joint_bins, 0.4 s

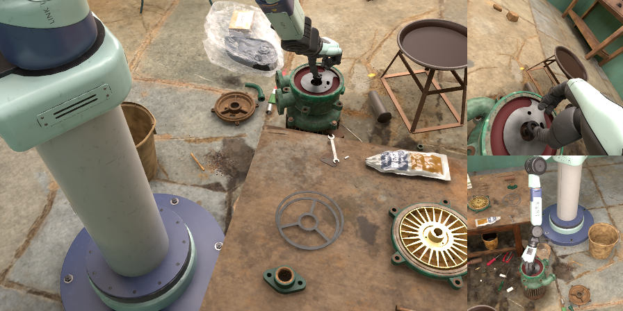R joints 9 112 32 42 18 -15 -57, 697 76 336, 10 1 -100, 99 11 10, 27, tips 14 24 125, 24 66 125, 6 67 125, -10 40 66, -21 40 59. Camera -54 -648 1187, 32 55 -77, 82 -57 -6

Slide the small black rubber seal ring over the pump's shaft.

120 122 110 127 156 136 123 34 128 132 128 128 123 128 128 123 128 128 128 128 128 128 128
